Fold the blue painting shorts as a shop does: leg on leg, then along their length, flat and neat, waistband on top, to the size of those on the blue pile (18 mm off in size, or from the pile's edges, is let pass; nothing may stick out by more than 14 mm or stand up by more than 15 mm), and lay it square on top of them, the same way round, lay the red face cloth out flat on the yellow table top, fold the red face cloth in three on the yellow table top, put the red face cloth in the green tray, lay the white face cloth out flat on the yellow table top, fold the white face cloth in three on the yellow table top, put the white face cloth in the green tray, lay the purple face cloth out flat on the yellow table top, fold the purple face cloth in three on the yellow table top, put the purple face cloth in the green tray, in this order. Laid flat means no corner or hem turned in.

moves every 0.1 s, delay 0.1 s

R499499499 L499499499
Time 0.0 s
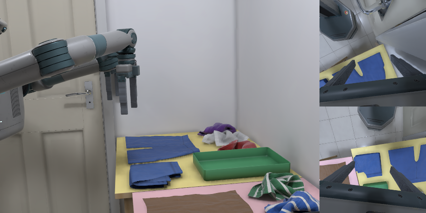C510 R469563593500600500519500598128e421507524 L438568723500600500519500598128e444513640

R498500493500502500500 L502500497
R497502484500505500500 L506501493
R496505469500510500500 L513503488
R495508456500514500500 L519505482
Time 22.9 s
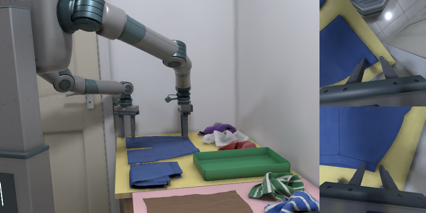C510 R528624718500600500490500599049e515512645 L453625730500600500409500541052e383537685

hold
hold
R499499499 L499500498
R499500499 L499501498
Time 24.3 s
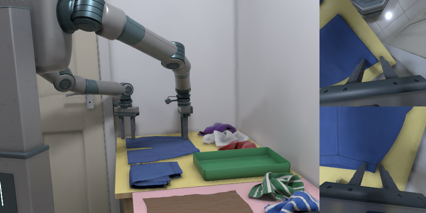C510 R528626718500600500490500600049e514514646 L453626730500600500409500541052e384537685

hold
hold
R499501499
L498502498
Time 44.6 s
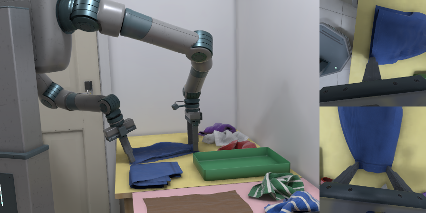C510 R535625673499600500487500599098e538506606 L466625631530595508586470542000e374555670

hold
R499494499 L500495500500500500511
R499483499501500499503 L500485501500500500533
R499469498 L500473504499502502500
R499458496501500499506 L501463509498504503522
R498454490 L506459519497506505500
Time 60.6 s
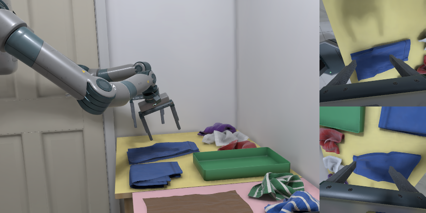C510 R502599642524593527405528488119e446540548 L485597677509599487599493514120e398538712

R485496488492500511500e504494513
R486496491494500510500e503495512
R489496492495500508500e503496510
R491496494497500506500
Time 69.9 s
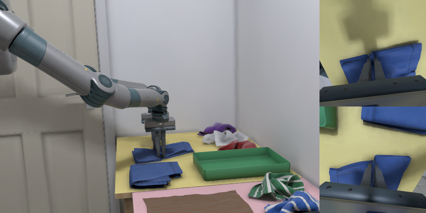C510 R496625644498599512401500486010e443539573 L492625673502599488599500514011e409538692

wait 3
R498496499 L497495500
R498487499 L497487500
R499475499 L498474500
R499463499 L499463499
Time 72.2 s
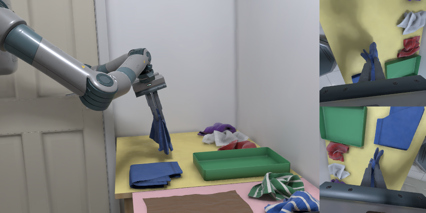C510 R498579623527595516405528489009e449535536 L494579653528596491596473512011e405537702

R506494453501500491500 L506494452501501490500
R505496455501501491500 L506496455501501491500
R505497456501501492500 L506497457500501492500
R505498457501501492500 L506498457500500492500
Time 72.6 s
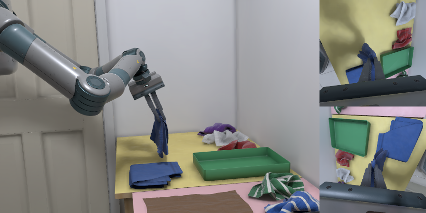C510 R500577607536592517408538489009e445536519 L496577637539592492592462510011e407539694

R505498457501501493500 L505498458501500492500
R505499457500501493500 L505499457501501492500
R505498457500501493500 L506498457501501492500
R505499457500501492500 L506499457501501493500
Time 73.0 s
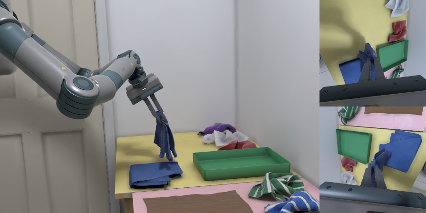C510 R502576592544588517412546491009e440534504 L498576622547588493588454509011e409541685

R505499457501501492500 L506499457501501492500
R505500458501501492500 L505499458501501493500
R504499464501500494500 L504500464500501493500
R503499472501500495500 L503499472500500495500
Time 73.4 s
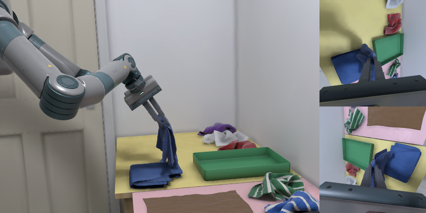C510 R503577577552584517416554492009e433532490 L501576607554584493584447508010e410542674

R501499484500500497500 L501500484
R500499493 L500499493
hold
hold
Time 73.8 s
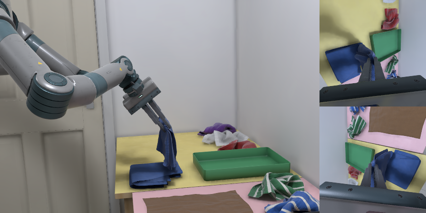C510 R504577570556581517418557492009e429529483 L501577600557582493582443508010e411542669

hold
hold
L498498501
hold
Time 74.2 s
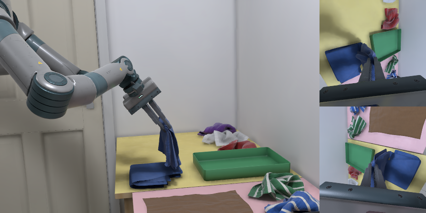C510 R505577570556581517418557492009e429529483 L501577600557582493582443508010e411542669

hold
hold
hold
hold
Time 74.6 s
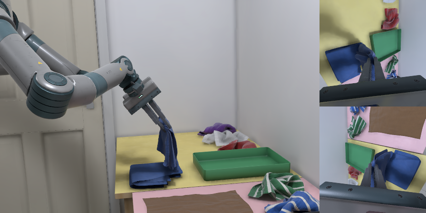C510 R505577570556581517418557492009e429529483 L501577600557582493582443508010e411542669

hold
hold
hold
hold
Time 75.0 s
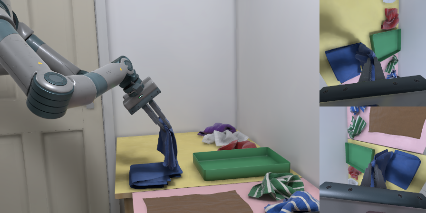C510 R505577570556581517418557492009e429529483 L501577600557582493582443508010e411542669

hold
hold
hold
hold
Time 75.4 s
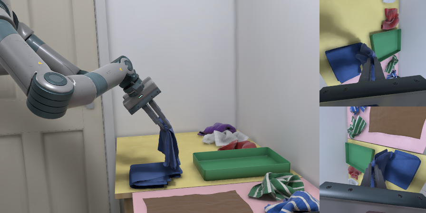C510 R505577570556581517418557492009e429529483 L501577600557582493582443508010e411542669

hold
hold
hold
hold
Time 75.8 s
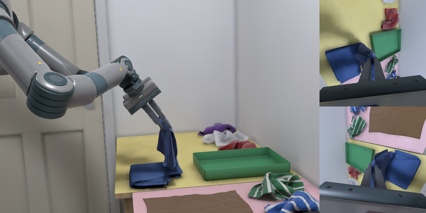C510 R505577570556581517418557492009e429529483 L501577600557582493582443508010e411542669

hold
hold
hold
hold
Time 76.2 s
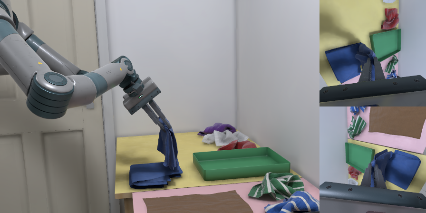C510 R505577570556581517418557492009e429529483 L501577600557582493582443508010e411542669

hold
hold
hold
hold
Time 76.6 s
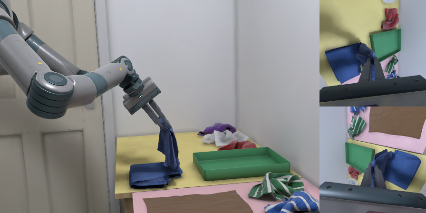C510 R505577570556581517418557492009e429529483 L501577600557582493582443508010e411542669

hold
hold
hold
hold
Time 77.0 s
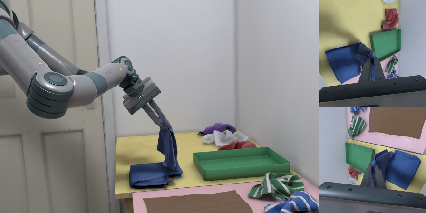C510 R505577570556581517418557492009e429529483 L501577600557582493582443508010e411542669

hold
hold
hold
hold
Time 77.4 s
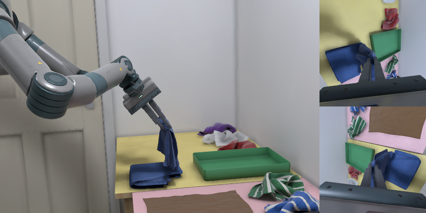C510 R505577570556581517418557492009e429529483 L501577600557582493582443508010e411542669

hold
R505498502500500498500 L505499502500500498500
R513498503501500496500 L513499503501500496500
R522499504501500494500 L522499504501500494500
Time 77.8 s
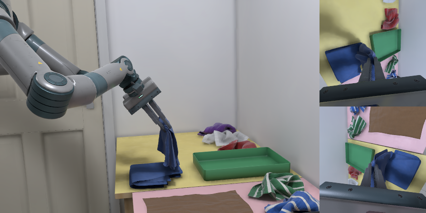C510 R505577570556581517419558492009e429529483 L502577600558581493582443508010e411542669

R527500504501500492500 L528499505501500492500
R527501504501500491500 L527501504501500491500
R523501504501500490500 L524502504501500490500
R515503503501500491500 L516503503501500490500
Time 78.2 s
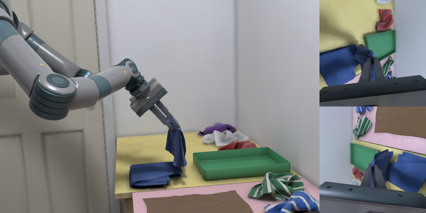C510 R514577571562576518423564493009e429531485 L511577601564577494577437507010e412541668

R508504502501500491500 L509505502501500490500
R502509502501500492500 L501509501501500491500
R497514501501500493500 L496514500501500493500
R493520500501500493500 L493519500500500494500
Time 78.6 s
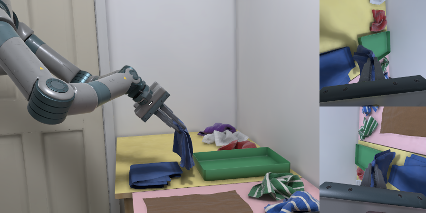C510 R518579571569570519430571494009e427534486 L515579601572570495570429506010e410543668

R490522499501500494500 L490522499500500494500
R488522499501500495500 L488522500500500495500
R487520499500500496500 L487520499500500496500
R485518499500500497500 L486518499500500497500
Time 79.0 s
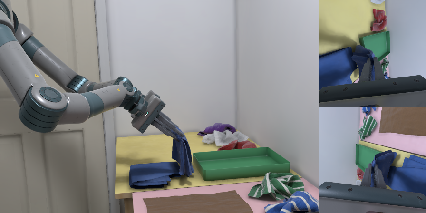C510 R516586571574565520435576494009e422539485 L513586601576565495565424506010e405548669

R484517499500500497500 L484518499501500497500
R483516499e487507497 L483517499
R481516499500500498500 L481516499500500498500
R481516499 L481515499
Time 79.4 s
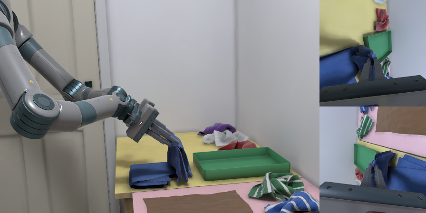C510 R511593571576562520438578494009e416542485 L508593601578562495562422506010e400553669

R481516499500500499500 L481516498500500499500
R481515498500500499500 L481515498
R481515498 L481515498
R481515498 L481515499
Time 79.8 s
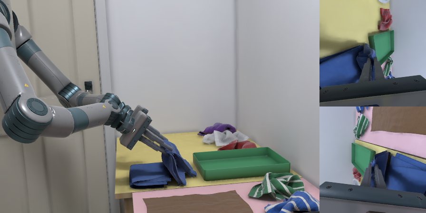C510 R505599570577561520439579494009e411545484 L502599600579561495561421506010e395557669

R481515498 L481515499
R481514498 L480515499
R480514498 L480514498
R480514498 L480514498
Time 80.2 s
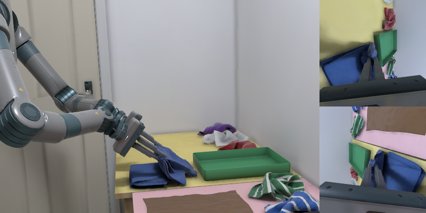C510 R499604570577561520439579494009e406547483 L496604600579561495561421506010e390560670

R479514498 L480513498
R479513498 L479513498
R479513499 L479513498
R479512499 L479513499
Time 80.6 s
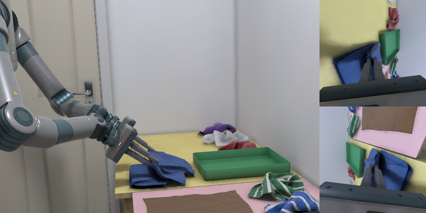C510 R492609569577561520439579494009e401549482 L489609599579561495561421506009e385564670

R479512499 L479512499
R482509499 L481510499
R485507499 L485507498
R491503499 L490504499
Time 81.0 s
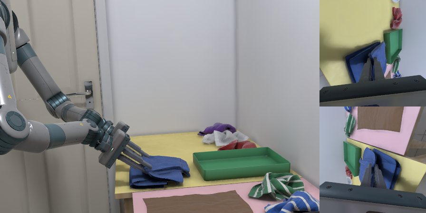C510 R485613568577561520439579494009e396551482 L483613599579561496561421506009e380566671

hold
R498500500
hold
hold
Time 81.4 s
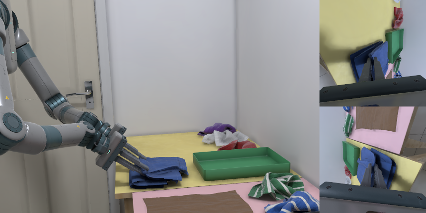C510 R483615568577561520439579494009e395552482 L481615598579561496561421506009e378567671

hold
hold
R498498501
hold
hold
R499499501
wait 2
R497499501 L497499500
R495499500 L494499500
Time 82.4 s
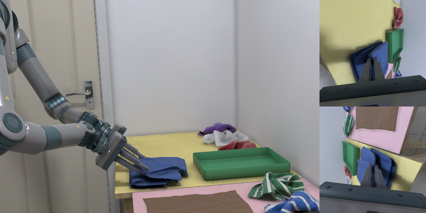C510 R483615568577561520439579494009e395552482 L480615598579561496561421506009e378567671

R491500500 L491500499e498501502
R489500499500499500500 L488501499e496502501
R487501499 L486501498500499500500e495502500
R487502498 L486501498
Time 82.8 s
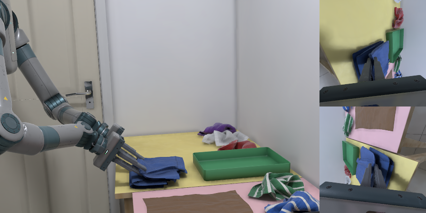C510 R481615568577561520439579494009e393552481 L478615598579561496561421506009e377568671

R489502499500499500500 L488501499
R492500499 L491500500
R495499500 L494500500
hold
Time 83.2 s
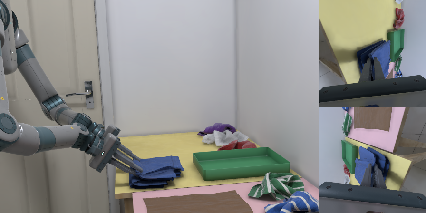C510 R478616568576561521439579493009e391551480 L474616597579561496561421506009e375569671

hold
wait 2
R498499500500500500510 L498499501499499500510
R498499500500500500513 L498499501499499500513
hold
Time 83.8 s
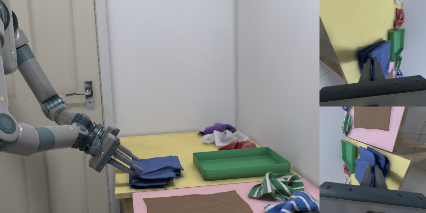C510 R477616568576561521439579493019e391551480 L474616597579561496561421507019e374569671

hold
L499499501
hold
R497497501 L497497501
R495496500499500500504 L495496500500500500504
R492494500 L492495500
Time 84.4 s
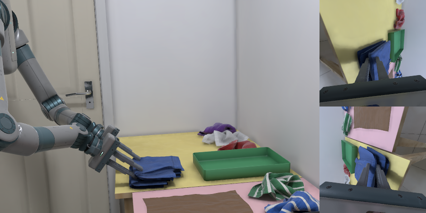C510 R477615568576561521439579493023e391551480 L474615597579561496561421508022e374569671

R490493499 L490493499500500500503
R488492499500500500500 L488492499
R486491499500500500503 L486490499
R485490499e497495493 L485490499
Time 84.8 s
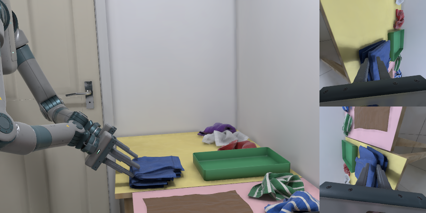C510 R474613567576561521439579493029e390551478 L470613597579561496561421508028e372570672

R484489498500500500505e497495492 L484489499500500500506
R482487498e495494491 L482487498
R480485499500500499516e493495491 L480485498500500500516
R479483498e493495492 L479484498
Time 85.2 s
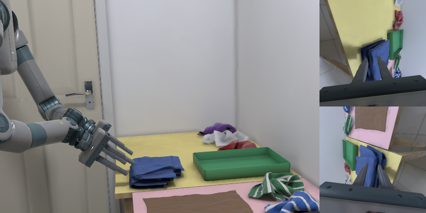C510 R468610567576562521438578493047e388549476 L465610597579561496561421507047e370571673

R480484499e493495492 L480484498
R486488499500500500500e495496494 L486489499
hold
L497498500
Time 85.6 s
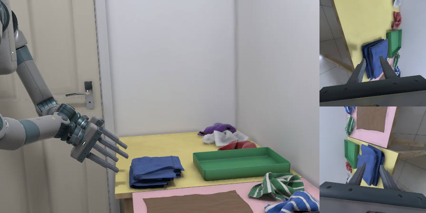C510 R463605566576561521439579493050e386547473 L459605596579561496561421507050e367572674

hold
hold
R498499500
R499496501500501501507 L498496504500500501507
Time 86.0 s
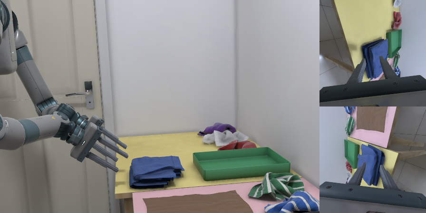C510 R463605566576561521439579493050e386547473 L459605596579561496561421507050e367572674

R502490502500504503500 L498492510500500503500
R507481505499507506515 L499486519500500507521
R511472508499511509500 L500480528500500511500
R513468510498514511515 L500476534500499513515
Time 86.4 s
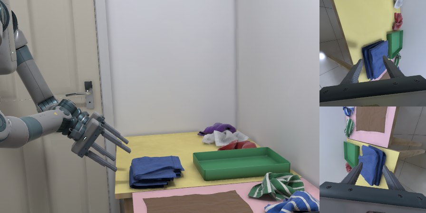C510 R464602567575564517435576496072e387548475 L459603599576565496565424507072e368571676

R514468513499515512500 L500476537500499514500
R514473514499515512513 L499479537499499515513
R515480515499515512500 L500485537499499515500
R516488518501515512503 L500490536498497513503
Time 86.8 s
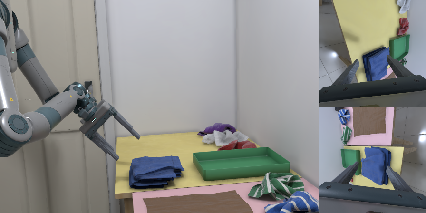C510 R469592571567574504426566508100e397554486 L459595612564577497577436508100e373567683

R517494521504515511500 L501495535498495510500
R518498523508514510503 L502497536497492508503
R519500525509514509500 L503498535497491507500
R520500527510514509504 L503498535496490507504
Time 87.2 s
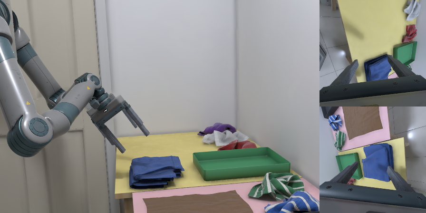C510 R476590577557582498420555524106e406560502 L461594624554584498583447514106e376565689

R520500529510514509500 L504499535496490507500
R521500531510514510503 L505499535496490507503
R522500533510514510500 L505499535496491507500
R523500535509514509503 L505499534496491507503
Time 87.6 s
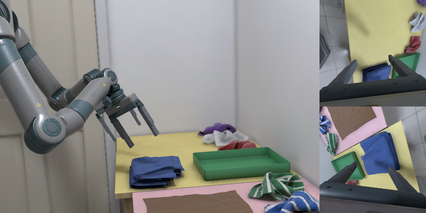C510 R483591587547588500420542543113e412563517 L463594635547588500585455526113e376563693

R524500537509514509500 L505499534496490507500
R524500539510514509503 L506499533496490507503
R525499540510514509500 L507499532497490507500
R526499542510514509504 L507499532497490508504
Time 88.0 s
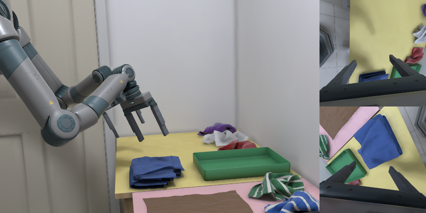C510 R492591599537593503425528560119e419563534 L465594647539592501585464538119e377561697

R526499544510514509500 L507499532497491508500
R528500546510514509503 L508499532496491507503
R528500548510514509500 L508500531496491507500
R526499545509513508500 L507500528496491506500
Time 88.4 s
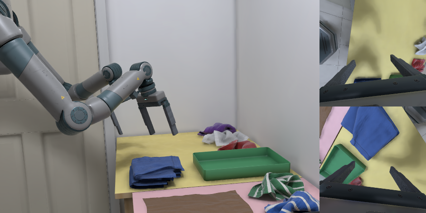C510 R502592614527596509434512574126e426559551 L468594657530595501583473548126e380558700

R522498538507511506500 L506499522497492505500
R515498526505507504500 L505498515
R508498513503504502500 L502498507499497502500
hold
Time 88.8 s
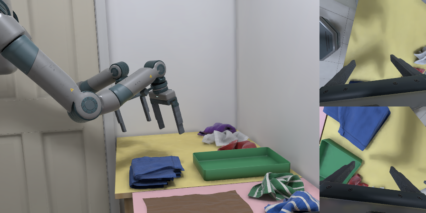C510 R510592626521597513443501582126e432552565 L471594665525597499581480556126e382556702

L499499500
hold
hold
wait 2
R499500499 L500500499
